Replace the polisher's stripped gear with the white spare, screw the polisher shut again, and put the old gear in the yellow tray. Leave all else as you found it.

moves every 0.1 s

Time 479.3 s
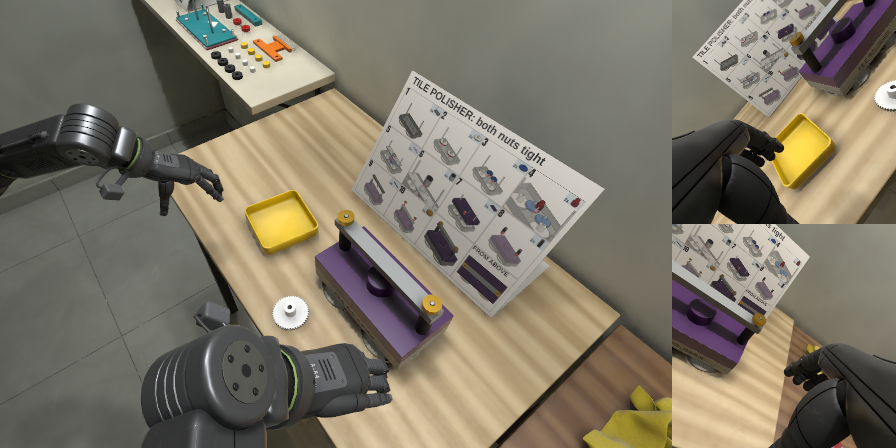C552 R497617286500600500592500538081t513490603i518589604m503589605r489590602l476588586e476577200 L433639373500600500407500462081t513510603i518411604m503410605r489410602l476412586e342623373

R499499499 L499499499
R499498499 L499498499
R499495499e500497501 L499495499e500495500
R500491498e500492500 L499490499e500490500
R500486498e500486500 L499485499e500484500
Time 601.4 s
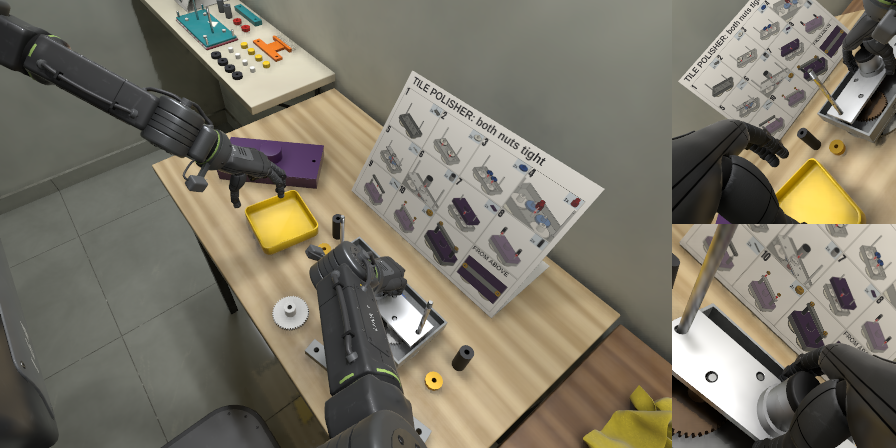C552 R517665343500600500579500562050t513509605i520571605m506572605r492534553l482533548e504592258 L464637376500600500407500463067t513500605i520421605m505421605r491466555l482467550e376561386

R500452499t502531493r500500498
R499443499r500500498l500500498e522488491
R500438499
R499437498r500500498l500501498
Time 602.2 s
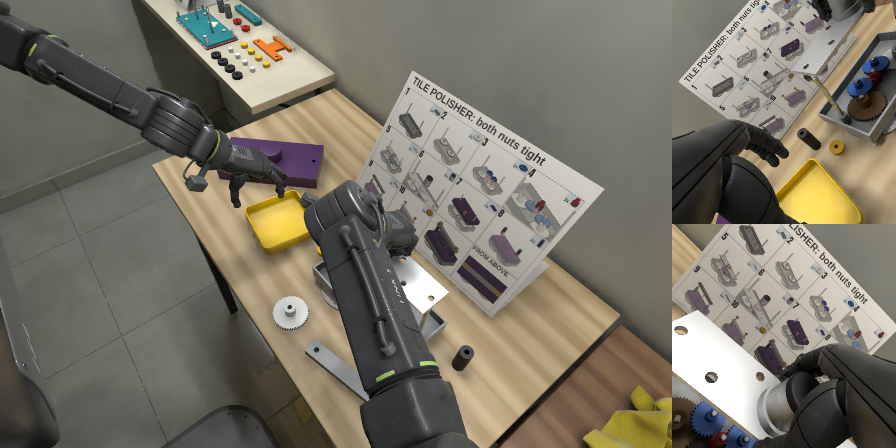C552 R517634343500600500579499562050t513509605i520571605m505572605r492534549l482534544e514586253 L463637376500600500407500463067t513500605i520421605m505421605r491466555l482467550e375561386

hold
hold
hold
R500498499r500501499
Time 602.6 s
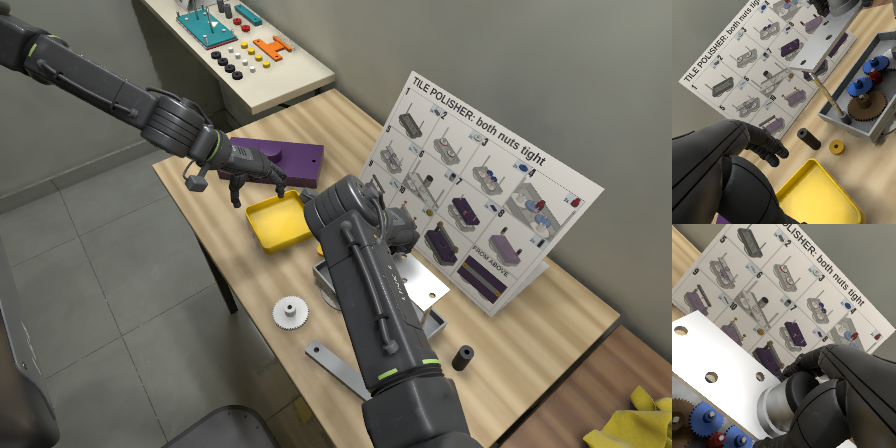C552 R517633343500600500579499562050t513509605i520571605m505572605r492535547l482535543e514586253 L463637376500600500407500463067t513500605i520421605m505421605r491466555l482467550e376561386

R505497492 Lt500495500i500505500m500505500
R512496479e511495481 Lt500490500i500511500m500511500
R522495463500501501500e516493465 Lt500489500i500511500m500512500
R529494451e519490452 Lt500489500i500511500m500512500
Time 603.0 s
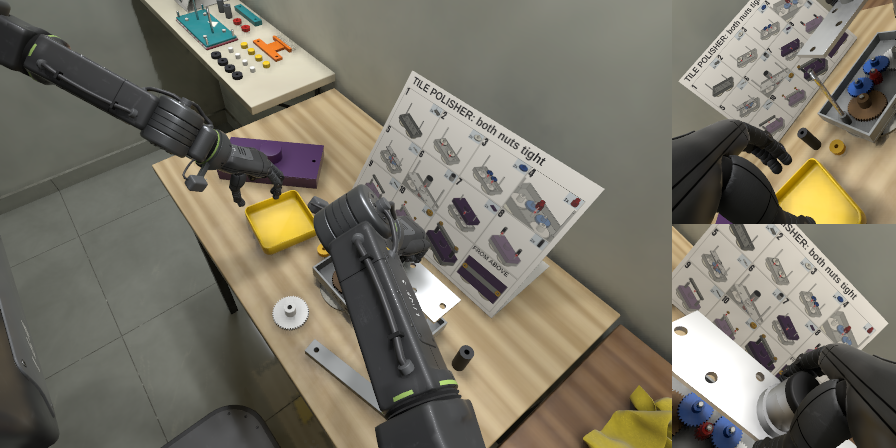C552 R521632337500600500579500561050t513509605i520571605m505572605r492536547l482535542e517585248 L463637376500600500407500463046t513491605i520432605m505432606r491466555l482467550e376561386

R534494443e519487445 Lt500490500i500510500m500505500
R535496440e517484441 Lt500492500i500505500m500506500
R536497440501501501500e514481441 Lt500497500i500504500m500504500
R536498440e511478441 Lt500501500m500501500
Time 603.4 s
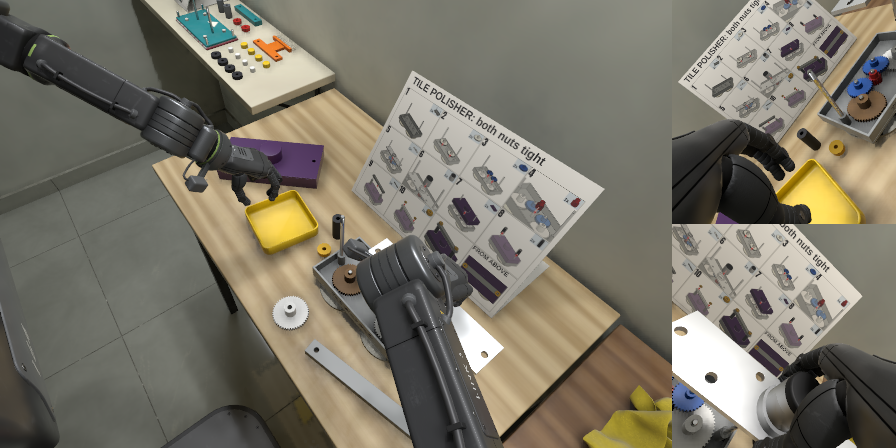C552 R532631319499600501579500561050t513509605i520571605m505572605r492536547l482535542e522581230 L464637375500600500407500463031t513483605i520439606m505439606r491466555l482467550e376561386

R536498440e509475443 L510497495500499500500t500494499i500505499m500503499r500500499
R536498439e506473445 L528492486500496500500t500498500i500501500m500501500r500501500
R536498439500501501500e504470448 L548487477500493500500t500493499i500503500m500505499e543528499
R536499440e501469451 L563483471500491500500t500501500i500498500m500500501
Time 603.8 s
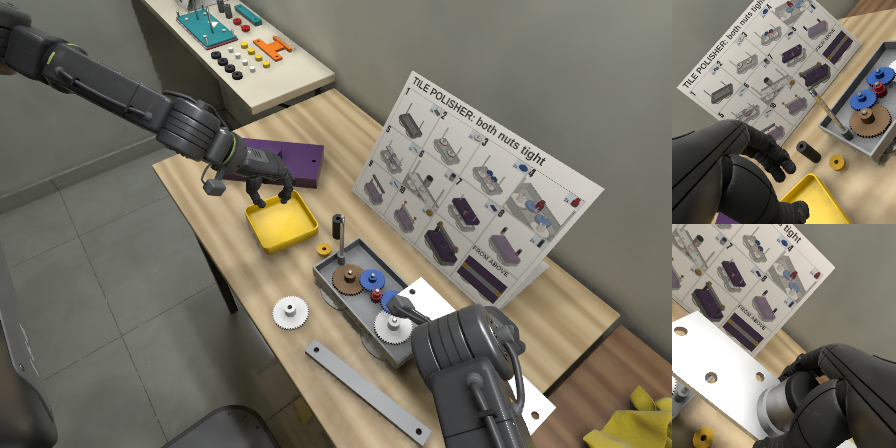C552 R543631300498600502580500560050t513509605i520571605m505572605r492536547l482535542e524573212 L473635371500600500409500459024t513479604i520442605m505442605r491467555l482467550e381566385

R533499445e499470458 L572483467500490500500m500499500
R527499455e498475467 L576487465500489500500m500498500r500499500
R519498468e498482478 L575499465501489500500
R510498481e499490488 L572515466501489499500
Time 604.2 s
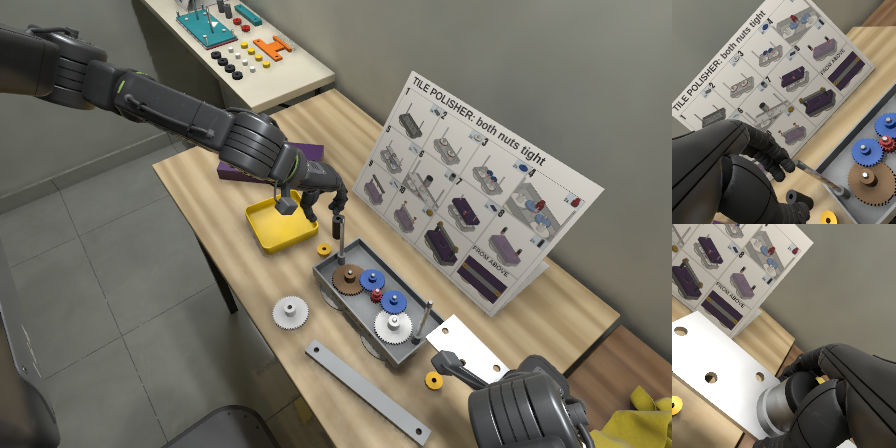C552 R552631286498600502580501560050t513509605i520571605m505572605r492536547l482535542e523564200 L496633361499600500414499449028t513481604i520440605m505440605r491466555l482467550e404577381

Re500495495 L564534470501491499500
L552552475500492499500
L538562481500494499500
L525564487
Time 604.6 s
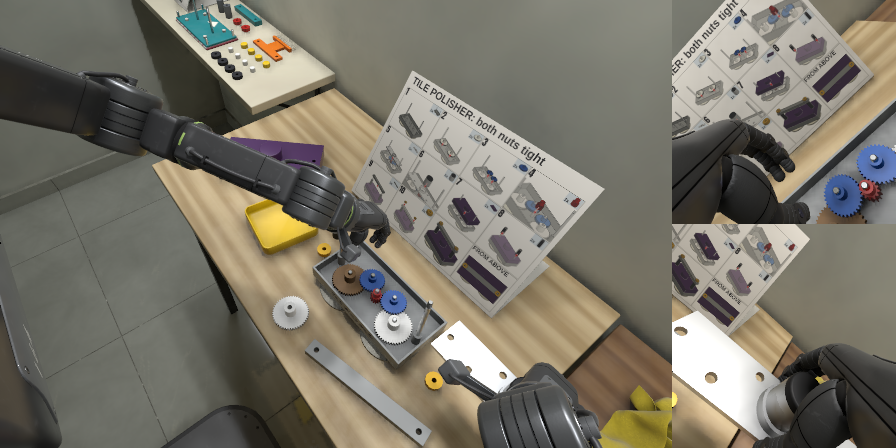C552 R553631285498600502580501560050t513509605i520571605m505572605r492536547l482535542e523563199 L513648353499600499419499442028t513481604i520440605m505440605r491466555l482467550e423587368

L514552492501498499500
L506533496
L501517498
hold
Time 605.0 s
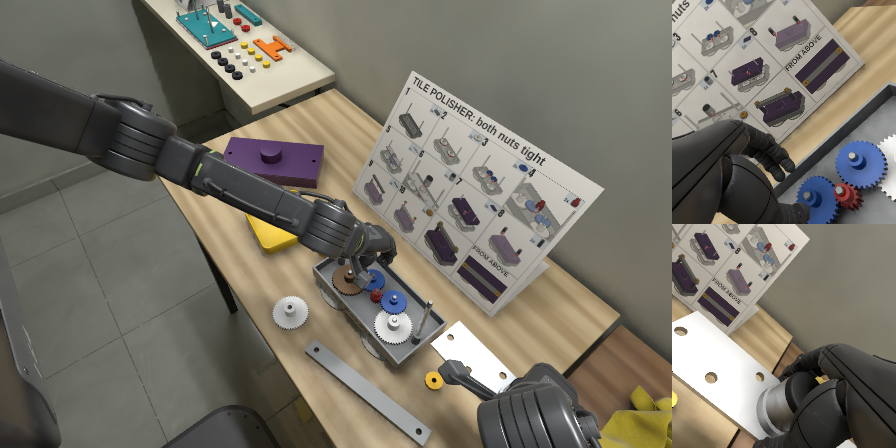C552 R553631285498600501580501560050t513509605i520571605m505572605r492536547l482535542e523563199 L516659351500600500420500441028t513481604i520440605m505440605r491466555l482467550e428591360

hold
hold
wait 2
L498499501
R497498501 L497499502
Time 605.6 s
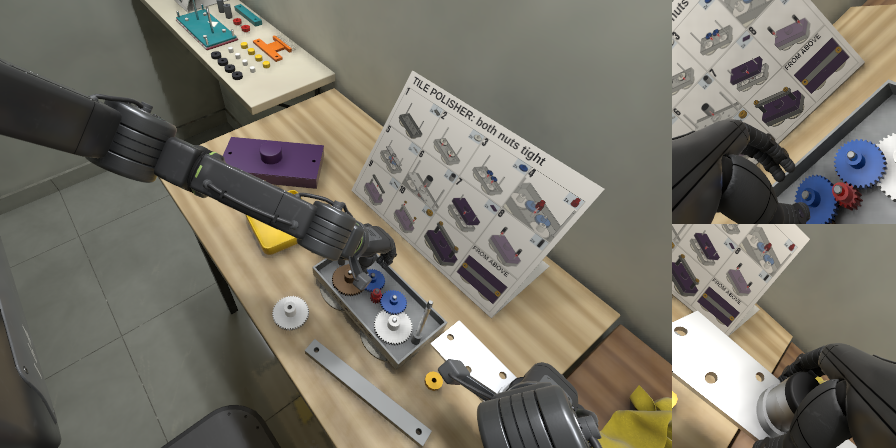C552 R553631285498600502580501560050t513509605i520571605m505572605r492536547l482535542e523563199 L516659351500600500420500441028t513481604i520440605m505440605r491466555l482467550e428591359

R497498502
L497499502
hold
hold
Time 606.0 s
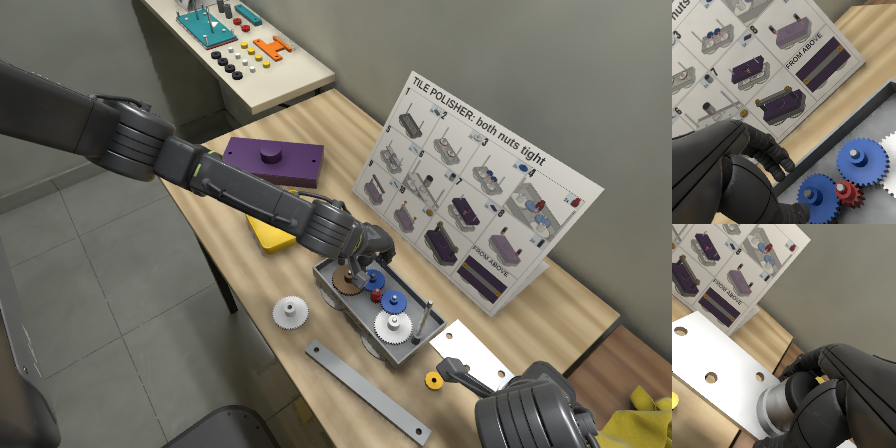C552 R552631285498600502580501560050t513509605i520571605m505572605r492536547l482535542e523563199 L516659352500600500420500441028t513481604i520440605m505440605r491466555l482467550e428591360

R498498500
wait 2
L499507499
L499517498
L500523498
L499523498
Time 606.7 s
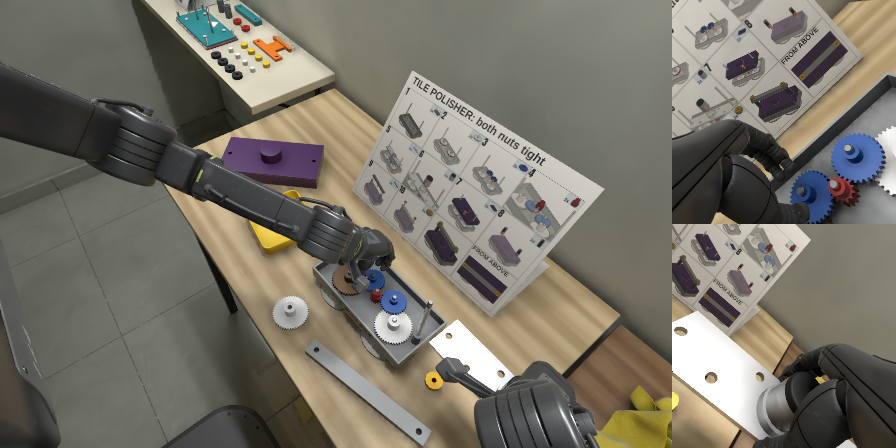C552 R552631285498600501580501560050t513509605i520571605m505572605r492536547l482535542e523563199 L516663352500600500420500441028t513481604i520440605m505440605r491466555l482467550e428592358

L499517499
Le505500497
hold
hold
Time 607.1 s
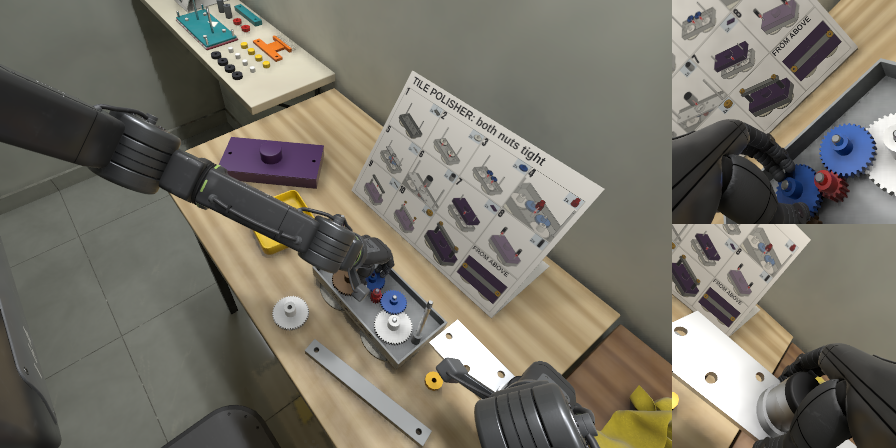C552 R552631285498600501580501560050t513509605i520571605m505572605r492536547l482535542e523564199 L516667351500600500420500441028t513481604i520440605m505440605r491466555l482467550e430592356

hold
hold
Rt503530493i498483498m500484496 Lt500496500i500503500m500504500
Lt500495500i500504500m500505500
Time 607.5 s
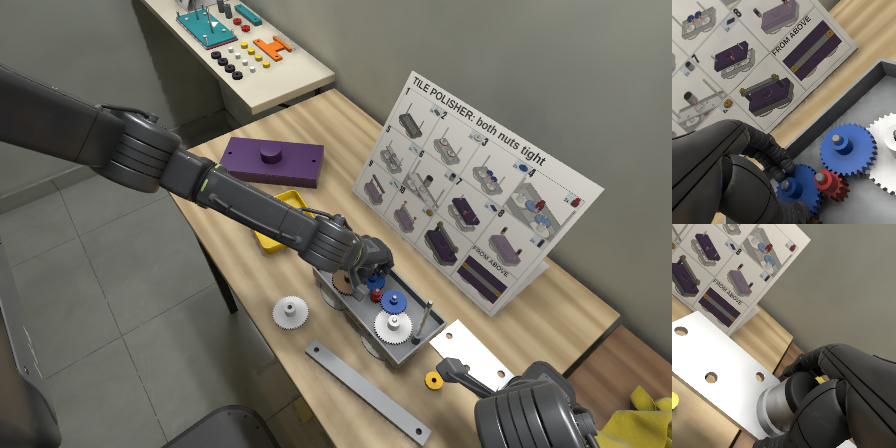C552 R552631285498600502580501560050t513509605i520571605m505571605r492536547l482535542e523564199 L516668351500600500420500441025t513479604i520441605m505442605r491466555l482467550e430592356

Li500504500
Lt500496500i500504500m500505500
Lt500496500i500504500m500505500
Li500504500m500505500
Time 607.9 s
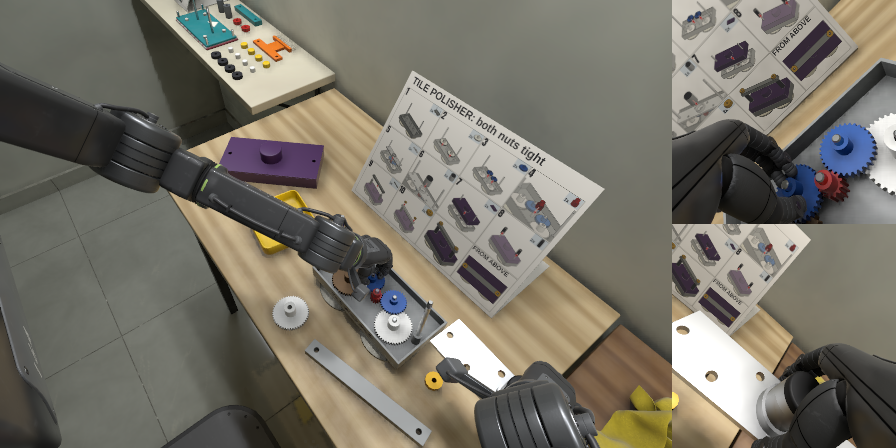C552 R552631285498600501580501560050t514509605i519571605m505571605r492536547l482535542e523564199 L516667351500600500420500441014t513474604i520446605m505448605r491466555l482467550e430592356

Lt500496500i500504500m500505500
Lt499496500i500504500m500500499
Lt499500500i500504500m500499499
Lt500498499i500501500m500503499
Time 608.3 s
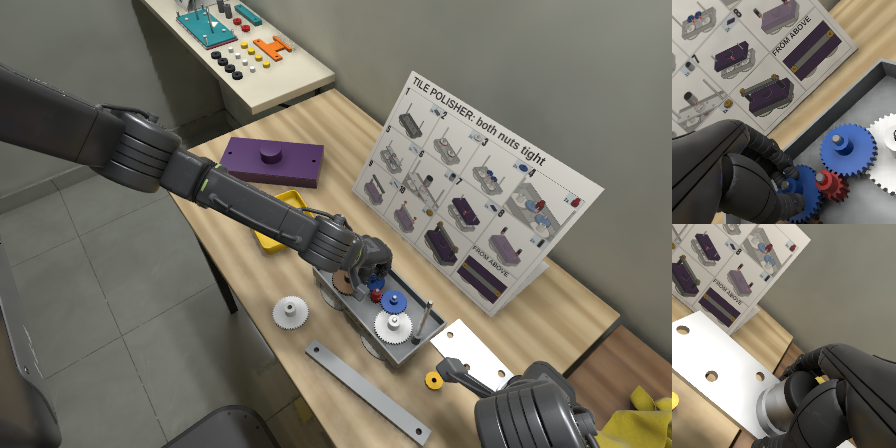C552 R552631285498600502580501560050t514509605i519571605m505571605r492536547l482535542e523564199 L516667351500600500420500441012t512473605i520449606m505448605r491466555l482467550e430592356

L498495500t501493498i500502499m500506499r500500498l500500499
L498486500t501494498i500501499l500500498
Rt501531493 L498476500i499502499r500500497
L499467500l500500498
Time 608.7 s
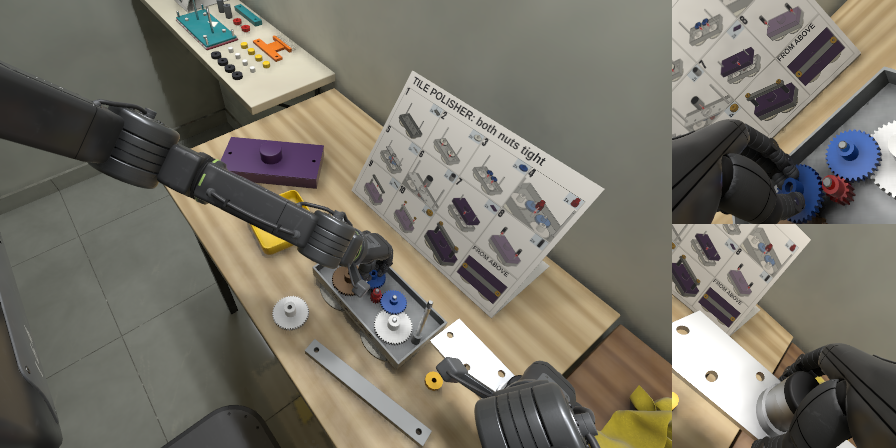C552 R552631285498600501580501560050t514509605i519571605m505571605r492536547l482535542e523564199 L516663351500600501420500441010t513472604i520449605m506450606r492466553l482467548e429592358

L498466500r500500498l500500498
L498474499499500500500i500503499r500500498
Lt500493498r500500498l500499498
L499494500i500503499r500499498
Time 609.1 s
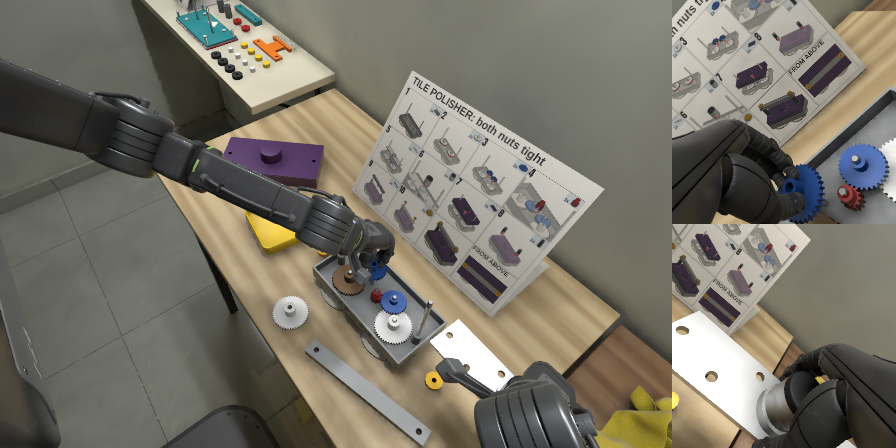C552 R552631285498600502580501560050t514509605i519571605m505571605r492536547l482535542e523563199 L516656351500600500420500441010t513472604i520449605m506450606r492466551l482466546e427590361

Rt500531493 Ll500499498
Lr500499498
hold
L498493503
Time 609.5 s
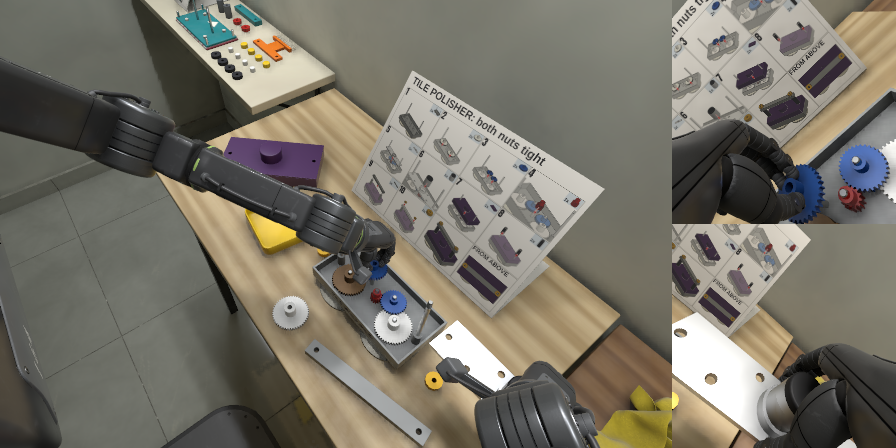C552 R552631285498600502580501560050t512509605i519571605m505571605r492536547l482535542e523563199 L516656351500600500420500441010t513472604i520450605m506450606r492465549l482465544e427590361

L495475512e495490516
L491455522501500500500e489483527
L488439531e485476536
L485435538501501500500e482472538
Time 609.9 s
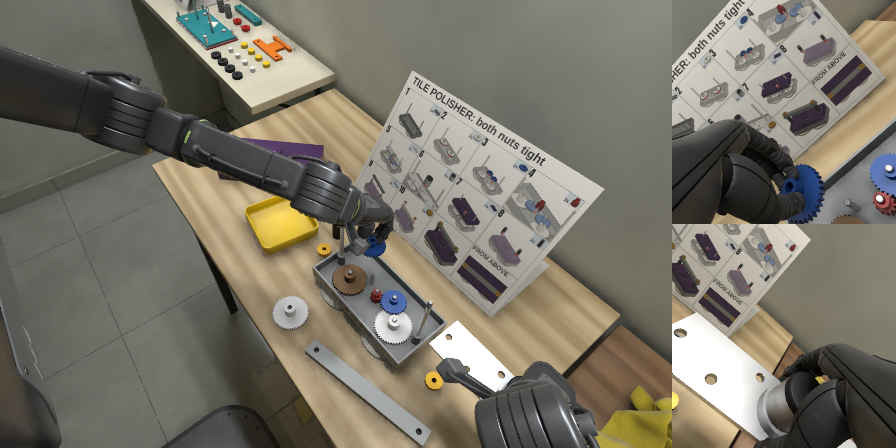C552 R552631285498600502580501560050t512509605i519571605m505571605r492536547l482535542e523563199 L514642358500600501420501440010t513472604i520450605m506450606r492465549l482465544e424586368

L482449549501502500500
L479473557502502500500
L478506562502502500500
L478532563502502500500
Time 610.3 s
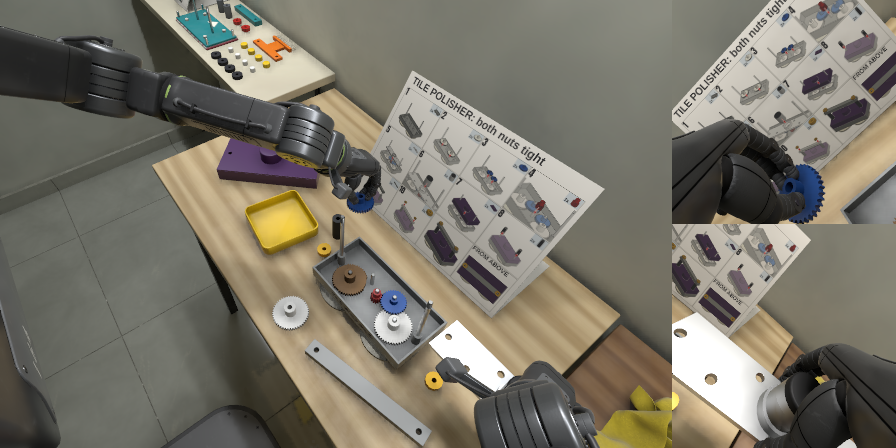C552 R552631285498600502580501560050t512509605i519571605m505571605r492536547l482535542e523563199 L509635375500600502418501442010t513472604i520450605m506450606r492465549l482465544e417579378

L477549563502502501500
L478556561502502500500
L479563556e504506494
L482566547502501499500
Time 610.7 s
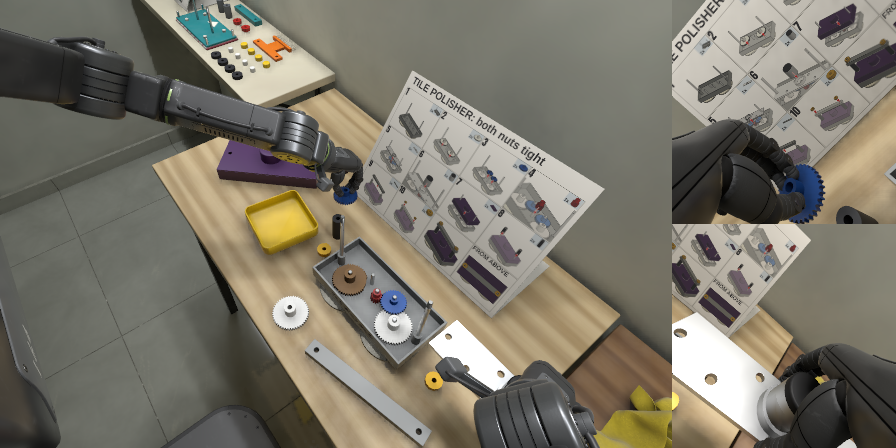C552 R552631285498600501580501560050t512509605i519571605m505571605r492536547l482535542e523563199 L503653394500600503417502444010t513472604i520450605m506450606r492465549l482465544e413580378

L486564534
L490555521
L494542510
L496528504501500500500
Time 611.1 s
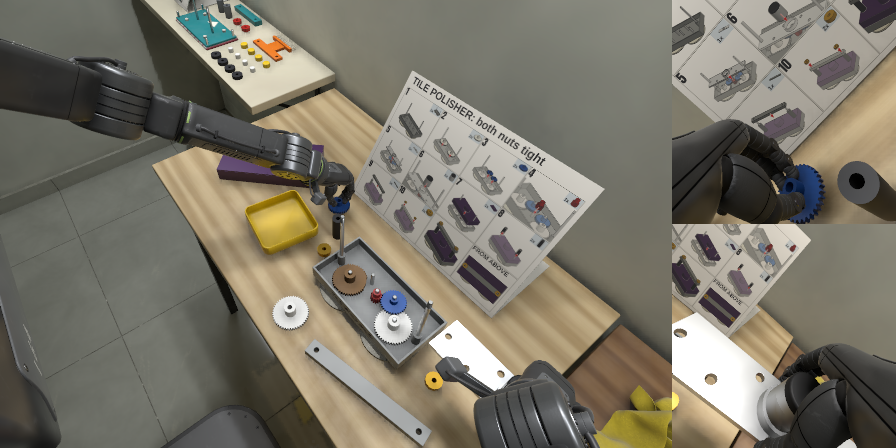C552 R552631285498600501580501560050t512509605i519571605m505571605r492536547l482535542e523563199 L501670402500600504417503444010t513472604i520449605m506450606r492465549l482465544e420584372

hold
hold
hold
Rt503530493
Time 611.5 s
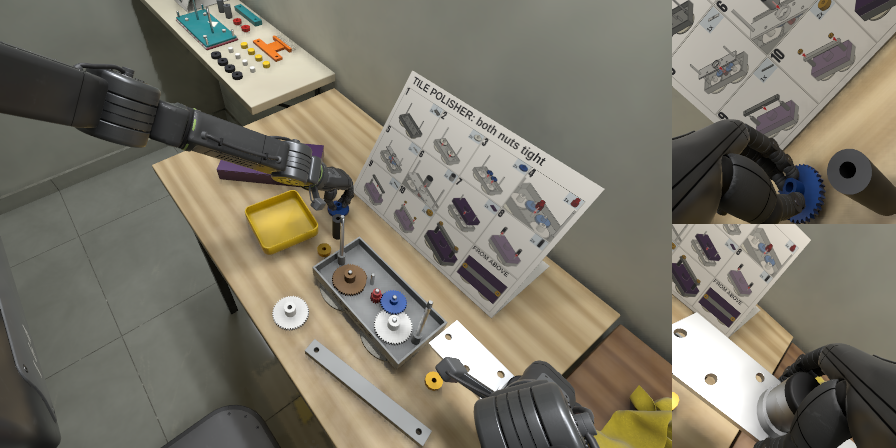C552 R552631285498600501580501560050t512509605i519571605m505571605r492536547l482535542e523563199 L500673402500600505417503445010t513472604i520449605m506450606r492465549l482465544e422585370

L499500499
hold
hold
L499499499500501500500t501495499i500502500m500503499
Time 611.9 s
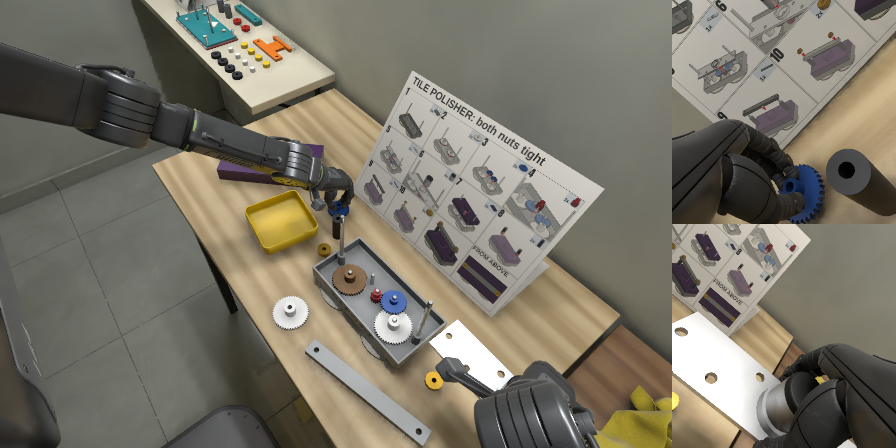C552 R552631285498600501580501560050t513508605i519571605m505571605r492536547l482535542e523563199 L500673402500600505417503444010t513472604i520449605m506450606r492465549l482465544e423585370

Lt500499500i500501500m500501500
Lt500501500i500499500m500499500
Lt500502500i500498500m500498500
Lt500502500i500498500m500497500
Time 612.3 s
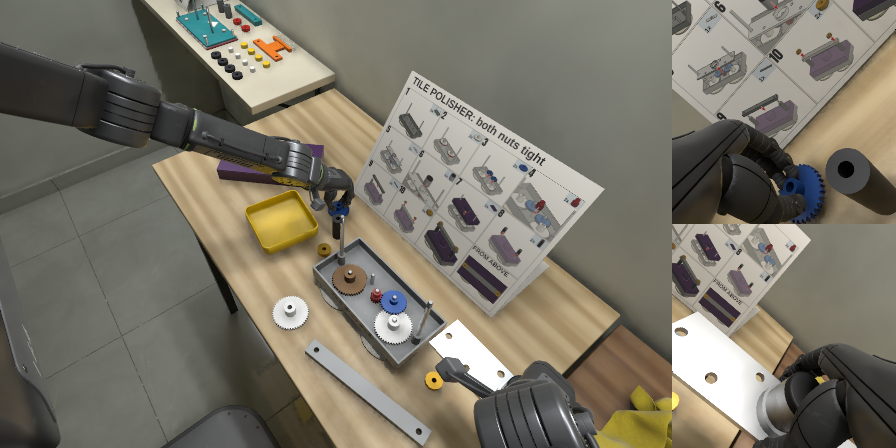C552 R552631285498600501580501560050t513508605i519571605m505571605r492536547l482535542e523563199 L500673402500600505416503445013t513474604i520448605m506449606r492465549l482465544e423585370

L499497500t500503500i500497500m500497500
L499483498t500507500i500493500m500492500r500500502l500500501
L499466495501500500500t499510500i500490500m500489500r500501504
L500448486502501501500l501502503
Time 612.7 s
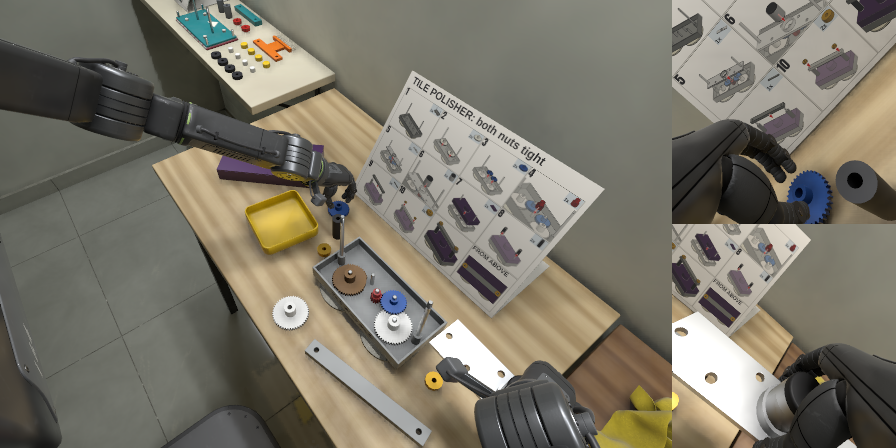C552 R552631285498600501580501560050t513508605i519571605m505571605r492536547l482535542e523563199 L501667401500600505416503445030t513482604i520440605m506439606r492466551l481465545e420584372

L501438474503503502500r500500503l501502503e472482525
L502435460504504503500r500500503l500501502e478482521
L504437449505506504500r500500502l500500501
L505440443505507504500r500500502l500500501
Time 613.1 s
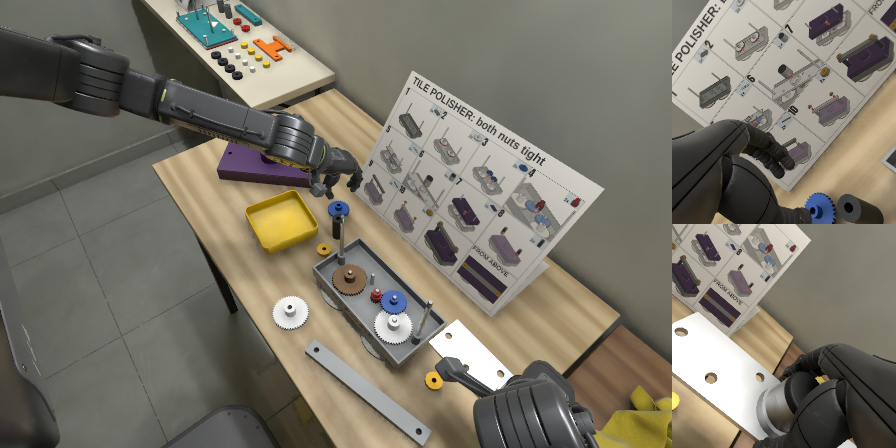C552 R552631285498600501580501560050t513508605i519571605m505571605r492536547l482535542e523563199 L502648389497599510414503449036t512485604i520437605m506436606r492466554l482467548e412579379

L505444439506507505500r500500501l500500501
L506452434506508505500l500500501
L506463430507508506500l500500501
L507488429507509506500l501500501e529511484
